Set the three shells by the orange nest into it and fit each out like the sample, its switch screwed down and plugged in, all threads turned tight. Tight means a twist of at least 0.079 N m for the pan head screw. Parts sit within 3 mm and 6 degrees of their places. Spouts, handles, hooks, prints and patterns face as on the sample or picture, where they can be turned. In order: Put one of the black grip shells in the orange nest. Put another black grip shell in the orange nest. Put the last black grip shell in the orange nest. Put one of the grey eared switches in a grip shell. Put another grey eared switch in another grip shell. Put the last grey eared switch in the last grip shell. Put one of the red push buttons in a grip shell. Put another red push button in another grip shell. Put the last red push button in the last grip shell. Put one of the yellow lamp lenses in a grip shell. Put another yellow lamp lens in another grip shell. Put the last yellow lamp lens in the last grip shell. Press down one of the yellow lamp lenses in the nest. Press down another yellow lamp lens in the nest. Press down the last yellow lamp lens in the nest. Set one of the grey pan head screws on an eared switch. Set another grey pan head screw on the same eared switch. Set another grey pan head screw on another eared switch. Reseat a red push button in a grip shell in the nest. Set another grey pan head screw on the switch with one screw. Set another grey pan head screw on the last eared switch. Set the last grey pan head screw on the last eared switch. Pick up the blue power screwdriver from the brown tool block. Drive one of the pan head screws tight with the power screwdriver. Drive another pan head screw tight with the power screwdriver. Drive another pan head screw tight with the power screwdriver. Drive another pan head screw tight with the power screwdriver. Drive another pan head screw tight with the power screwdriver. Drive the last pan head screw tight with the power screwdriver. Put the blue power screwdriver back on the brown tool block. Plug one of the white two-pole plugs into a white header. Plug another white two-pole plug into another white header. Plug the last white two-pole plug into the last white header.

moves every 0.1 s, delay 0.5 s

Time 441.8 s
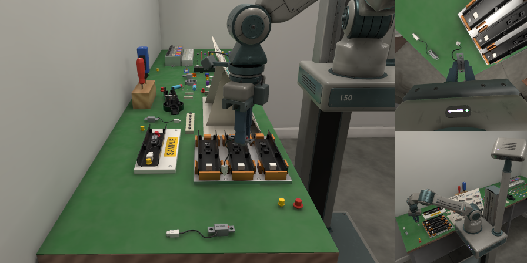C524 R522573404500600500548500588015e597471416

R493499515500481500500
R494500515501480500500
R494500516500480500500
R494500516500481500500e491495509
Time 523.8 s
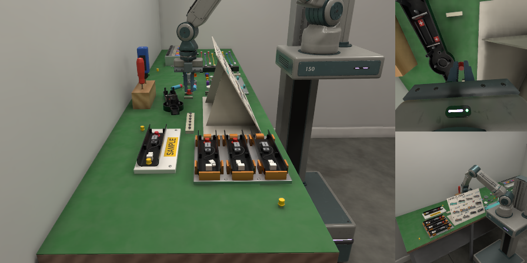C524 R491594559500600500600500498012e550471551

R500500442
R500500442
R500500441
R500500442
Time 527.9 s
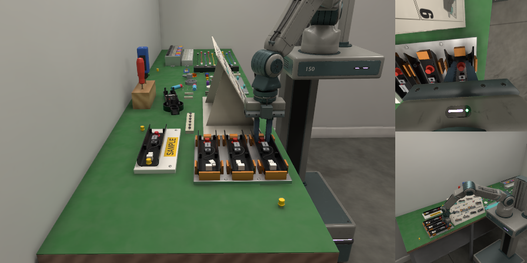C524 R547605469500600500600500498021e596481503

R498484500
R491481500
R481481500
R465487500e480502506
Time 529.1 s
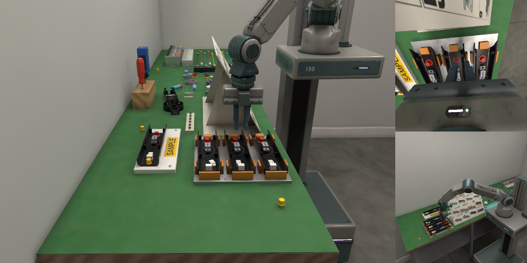C524 R529595469500600500600500498017e586482506

R461498500
R473499499
R484499499
R493499499
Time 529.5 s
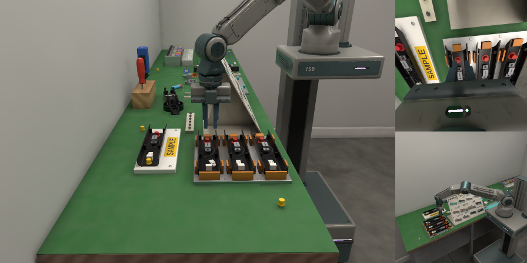C524 R506594470500600500600500498017e572493510

hold
hold
hold
R499499500 B498500500
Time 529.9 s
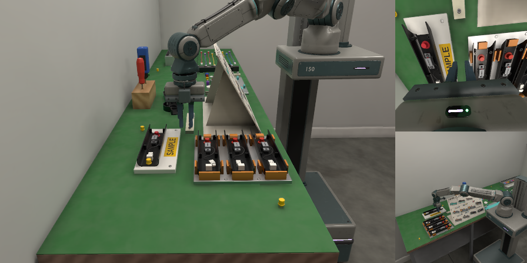C524 R489593470500600500600500498017e560508516

B492500500
B482500500
B471500499
B461500499
B453500499
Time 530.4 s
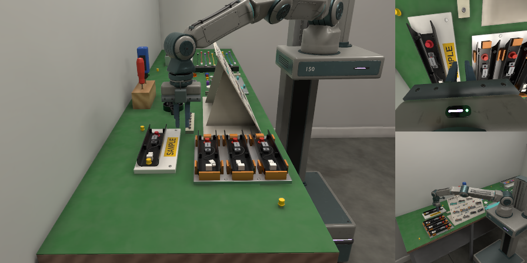C524 R488593470500600500600500498017e558510517

B446500498
B440500498
B435500498
B432500498
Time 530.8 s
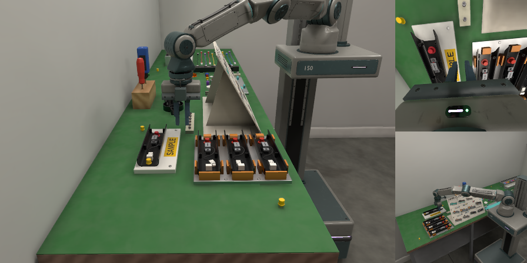C524 R487593477500600500600500498017e558511524

B429500498
B428500498
B429500498
B432500498
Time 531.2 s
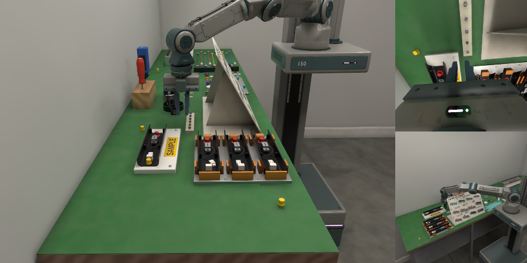C524 R487593499500600500600500497017e557511546

B436500498
B440500498
B446500498
B454500498
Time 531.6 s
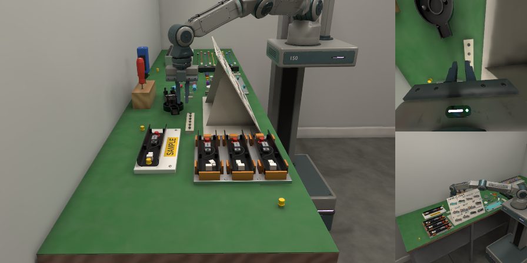C524 R486593529500600500600500497017e557511576

B463500499
B472500499
B481500500
B491500500
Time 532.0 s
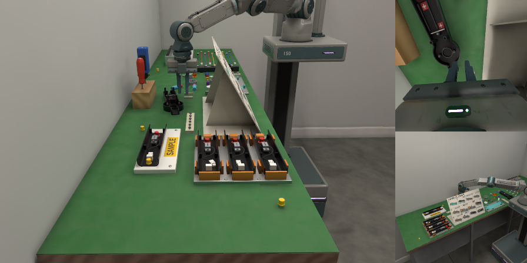C524 R486593557500600499600500496017e557511604

hold
hold
hold
hold
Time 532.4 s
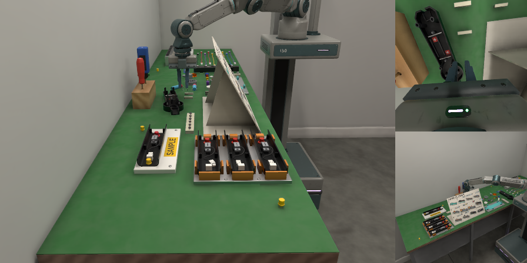C524 R485593575500600499600500496017e557511621

hold
hold
R498500507
R495500516
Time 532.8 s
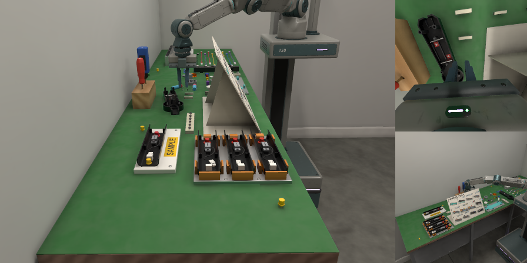C524 R485593577500600500600500496017e557511623

R490500530500500501500
R486501542
R484500550500500502500
R483500553
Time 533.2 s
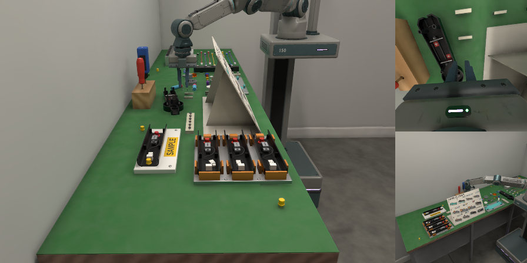C524 R485593577500600500600500496017e557511623

R483501554
R483501554501499501504
R483501554501499502500
R483500553500500502500
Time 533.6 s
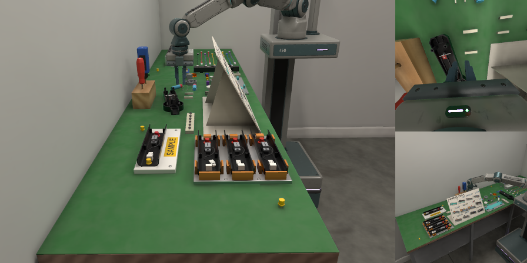C524 R481593591499600499600501496017e556503625

R483501554500500502500
R483501554
R484501553500500501500
R483501553500500502500
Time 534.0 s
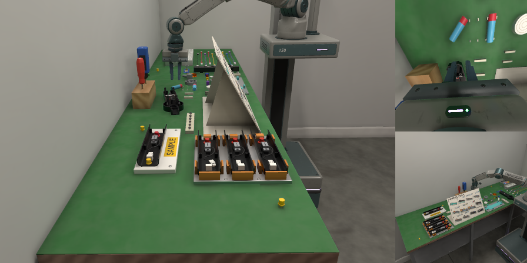C524 R474593614497600500600503497021e552495633

R482501554
R483501554501500501500
R483501554501500501500
R483501553500500502500
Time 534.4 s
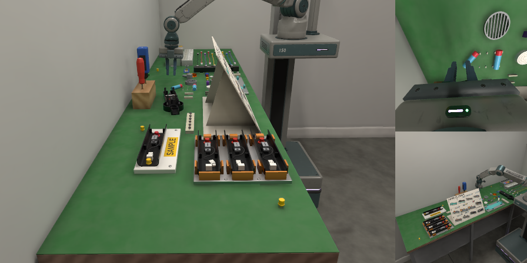C524 R468594636494600500600506497021e547491642

R483501553500500502500
R484501553500500502500
R483501553
R483501554500499502500
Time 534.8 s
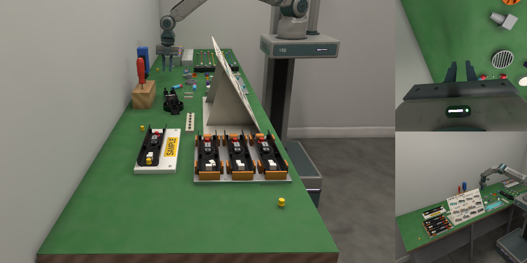C524 R461594659493600500600507497021e541491654

R483502554
R484501553500500502500
R483501553
R484501552500500502500
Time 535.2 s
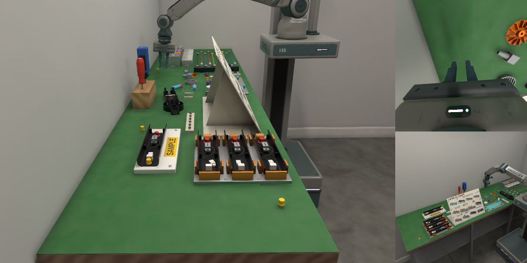C524 R454595681490599500599510497021e536493667

R486506545
R489509533
R494512518
R498512506
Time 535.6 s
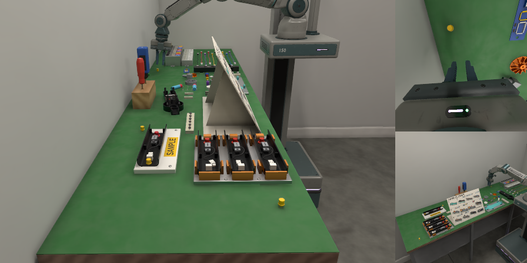C524 R447595704488599500599512498021e532499682

R500508500
hold
hold
hold
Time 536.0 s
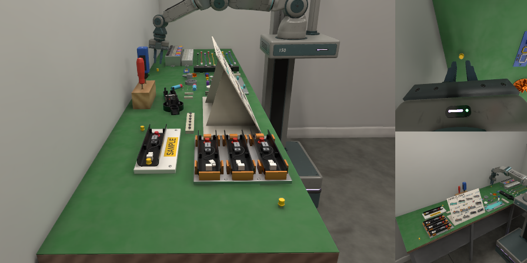C524 R442598721487599500599513498021e530511697

R500504500
R499508500501499501500
R499512500
R499513500
R500512500
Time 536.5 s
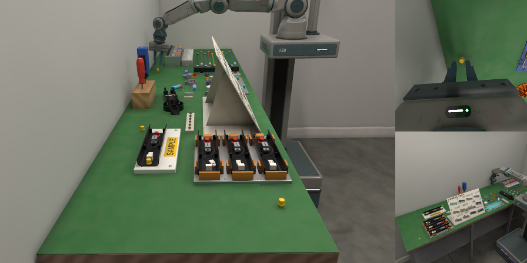C524 R442601722487599500599513498021e530515699

R500508500
R500504500
hold
hold
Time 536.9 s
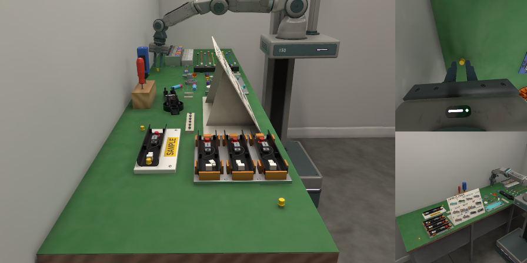C524 R442604721486599501599514499021e530517698

R500500500500500500479
hold
hold
hold
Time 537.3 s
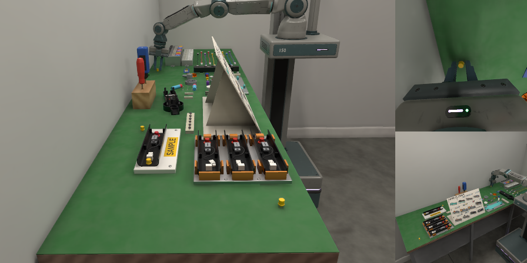C524 R442608721486599501599514499021e530520699

hold
hold
hold
hold
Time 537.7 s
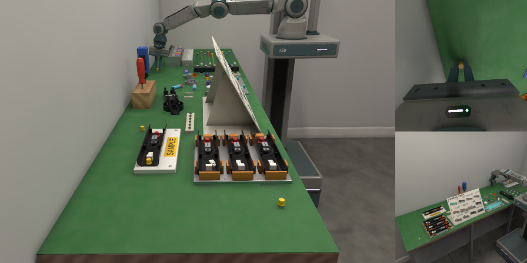C524 R442608722486599501599514499011e530520699

R500499501
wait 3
R501493500
R501484500
R504475500
R509473500
R517473500
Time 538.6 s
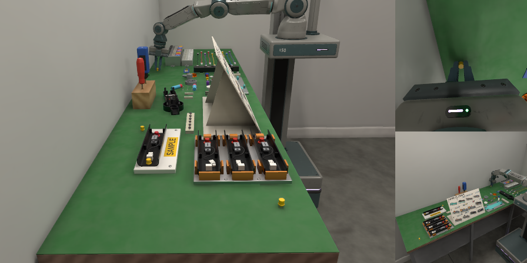C524 R442607722486599501599514499011e530520699

R527478500
R538483500
R545488499
R546492500
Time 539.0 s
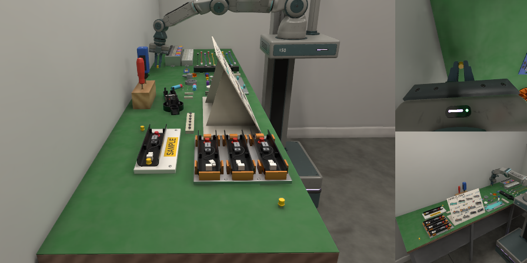C524 R442602722486599501599514499011e530514698

R542495500
R531497500
R519498500
R509499501
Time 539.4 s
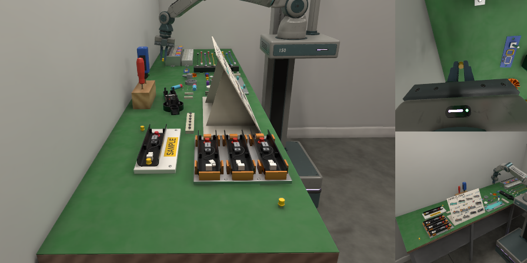C524 R453593722485599501599515499011e533493693

hold
hold
hold
B501500500
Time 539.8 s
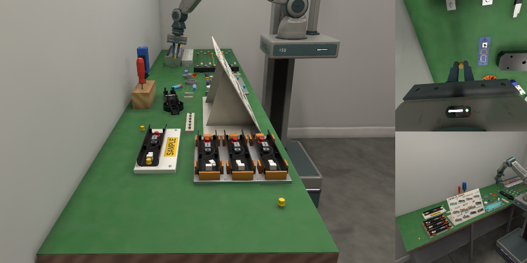C524 R470590721485599501599515499011e540477690

B505500500
B511500499
B517500499
B523500500
R500500499 B528500500
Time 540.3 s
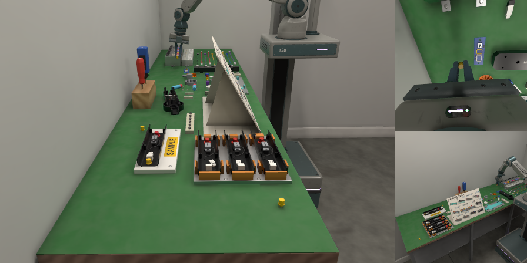C524 R472590721486599500599514499011e540476691

B534500500
B539500499
B544500499
B548500499
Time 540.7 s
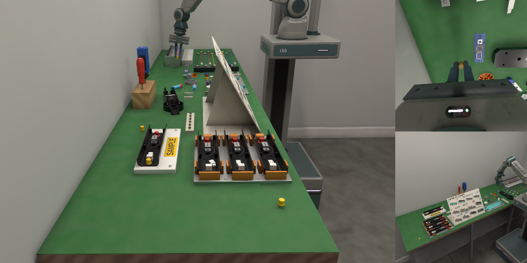C524 R472590718486599500599514499011e540476687

B553500499
B557500499
B561500499
B564500499
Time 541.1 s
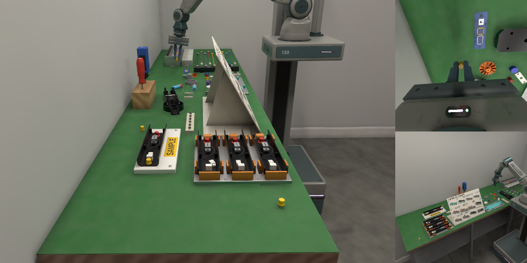C524 R471590704486599500599514499011e540476673

B567500499
B570500499
B573500499
B574500499
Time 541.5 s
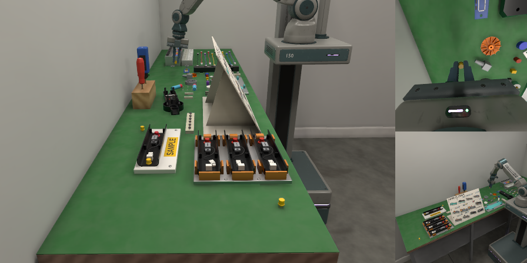C524 R471590683486599500599514499011e540476652

B575500499
B576500499
B577500499
B577500499
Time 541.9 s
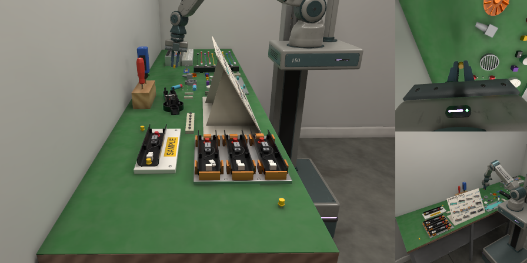C524 R471590655486599501599514499011e539476624

B577500499
B576500499
B575500499
B573500499
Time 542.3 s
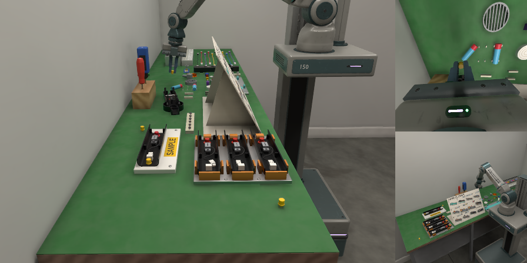C524 R470590624486599501599514498011e538476593

B571500499
B568500499
B565500499
B561500499
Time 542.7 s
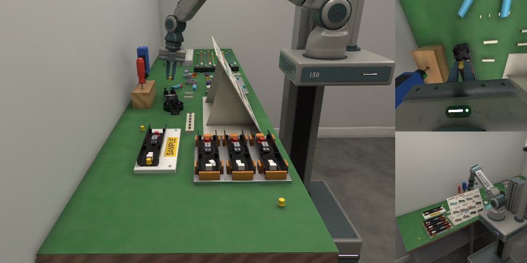C524 R469590592486599501599514498011e538476560

B558500499
B554500499
B550500499
B545500499
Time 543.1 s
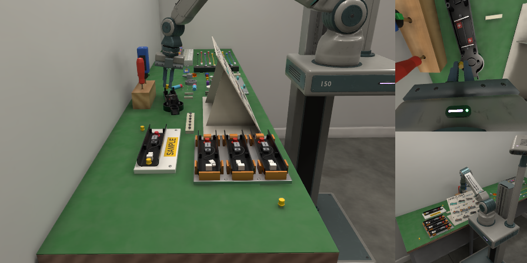C524 R469590563486599501599514498011e537476531

B540500499
B535500499
B530500499
B524500500
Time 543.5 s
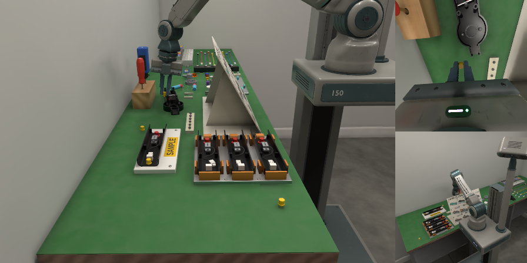C524 R468590538486599501599514498011e536476506

B518500500
B512500500
B507500500
hold
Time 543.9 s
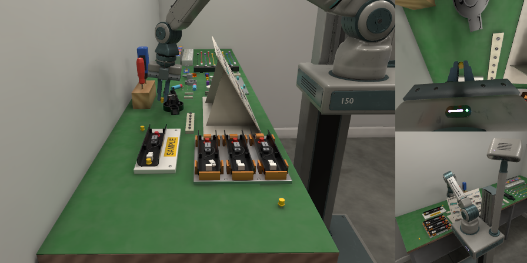C524 R467590521486599501599514497011e535476489

hold
hold
R503500493
R507500483500500499500
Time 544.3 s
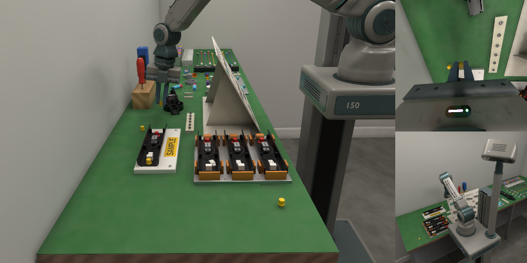C524 R467590513486599501599514497011e535476481

R514501469
R519502458500500498500
R522502450500500497500
R524502448500500497500
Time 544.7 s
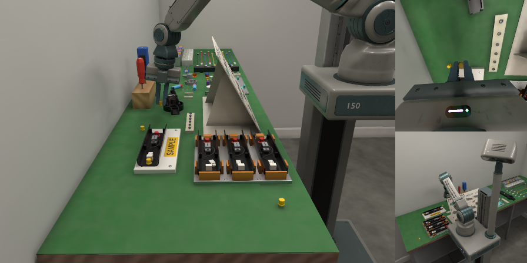C524 R467590513486599501599514497011e535476480

R524502447500500498500
R524502447500500497500
R524502447500499497500
R524502447500499497500
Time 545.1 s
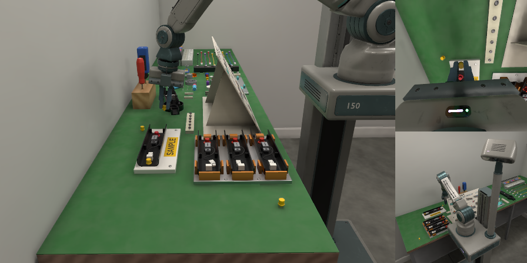C524 R472590501487599501599513497011e537472473

R524502448499500497500
R523502448
R523502447500500498500
R524502446500499497500
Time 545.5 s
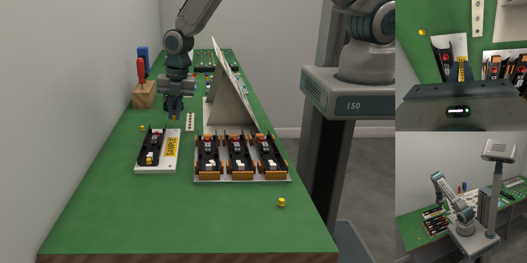C524 R482591479491600501600509497011e542468459

R525502446500499497500
R524503448500500497500
R521505454
R517508463499500498500
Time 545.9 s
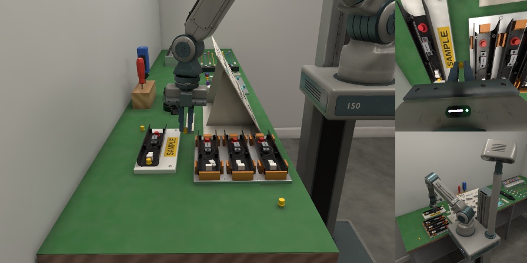C524 R491592457494600500600506498011e548465445

R510511479
R503513492
R500509499500500500500
hold
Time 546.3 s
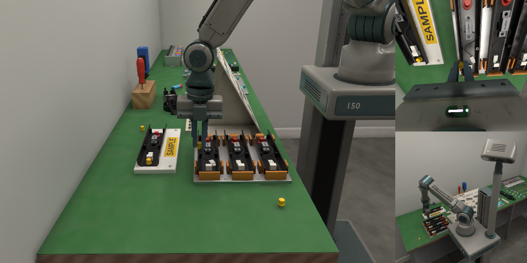C524 R501593434498600500600502498011e556466431

hold
R501503500
R501508500
R501510500
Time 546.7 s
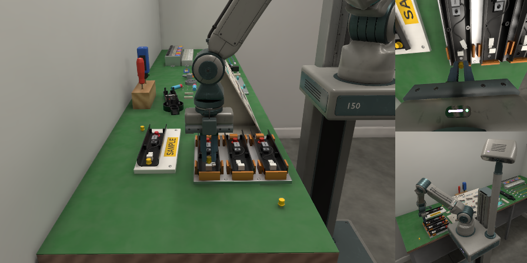C524 R505597424500600500600500498011e558469425

R500509500
R500507500
R500507500
hold
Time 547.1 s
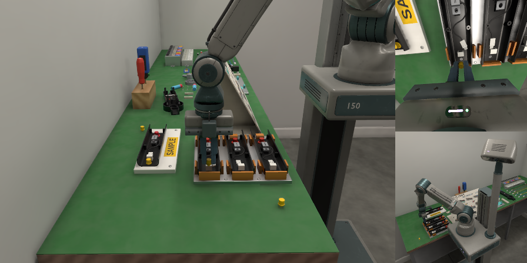C524 R505598424500600500600500498011e558470425

hold
hold
R500501501
hold
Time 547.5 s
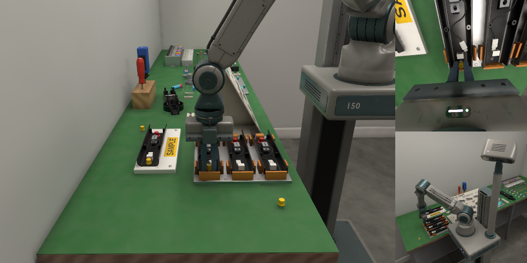C524 R506602424500600500600500498011e556472425

R500502501
R500502501500500500510
R500501500500500500508
R500500500
hold
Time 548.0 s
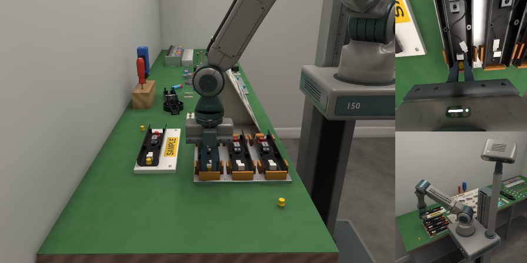C524 R506604424500600500600500498011e555473425

hold
R500497500
R500494500
R500489500
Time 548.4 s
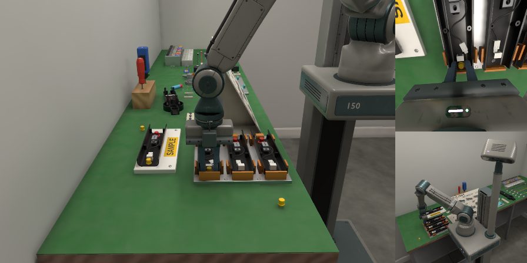C524 R505604424500600500600500498019e555473425

R499485501
R493483509500497500500
R486484520500495500500e494490517
R477490532500492500500e484495525
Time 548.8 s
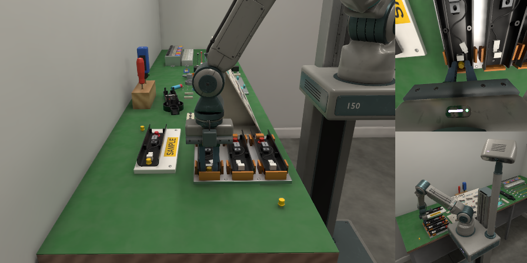C524 R505603424500600500600500498019e555473425

R471496541500490500500
R468500545500488500500
R468501546500488500500
R468500545500488500500
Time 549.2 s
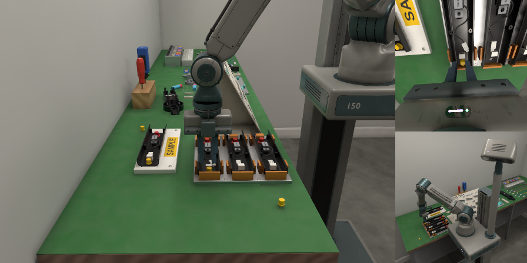C524 R504597427500600500600500501019e557469426

R468500545500488500500
R468500544500489500500
R469501545500489500500
R468501545500488501500
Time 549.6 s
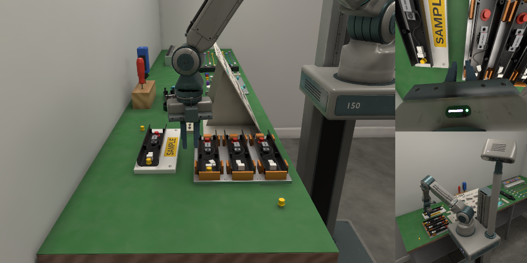C524 R492596444500600500599500516019e549469438

R468500545500488501500
R468500545500488500500
R468500545500489500500
R468501545500489500500
